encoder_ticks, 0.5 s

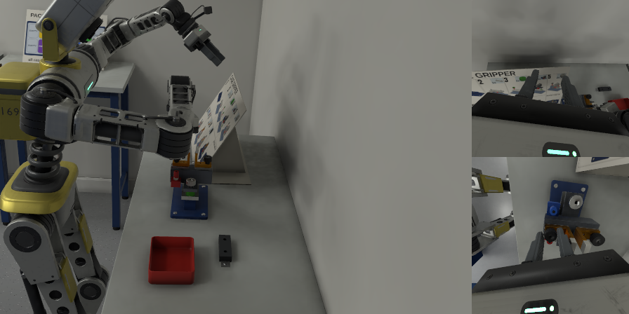R joints 83 5 -84 100 84 -97 164, 347 56 159, 0 0 -100, 94 33 0, 27. L joints 109 80 -78 122 -96 71 32, 462 297 390, 75 -18 -64, -24 -97 0, 45. Torso joints 469. Base. Camera 391 -1369 821, 8 90 -42, 100 -5 8
2989,2110,1095,3184,3002,947,3916,27,3289,2961,1164,3438,961,2853,2407,45,469,0,0,2048

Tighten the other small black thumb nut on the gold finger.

3006,2108,1098,3185,3018,944,3338,30,3289,2961,1164,3438,961,2853,2407,45,469,0,0,2048
